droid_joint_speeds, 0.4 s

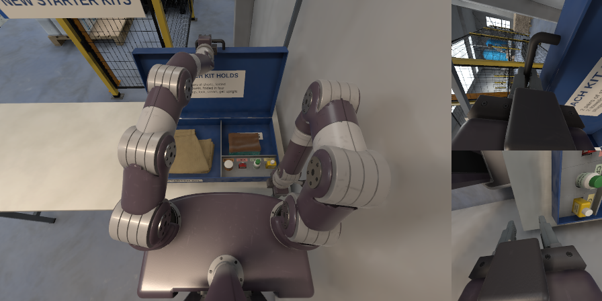R joints 7 17 63 117 0 -16 -98, 224 -210 967, -1 0 -100, 100 1 -1, 50. L joints -12 53 14 55 33 -22 -119, 804 80 1270, 97 1 -23, -23 1 -97, 14. Torso joints 891. Base. Head 0 62. Camera 10 -1 1747, 47 0 -89, 0 -100 0

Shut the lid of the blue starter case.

[0.00, 0.00, 0.00, 0.00, 0.00, 0.00, 0.00, 0.47, -0.02, -0.37, 0.28, 0.34, -0.28, -0.29, 0.31, 0.90, 0.000, 0.000, 0.000, 0.000, 0.00, 0.00]
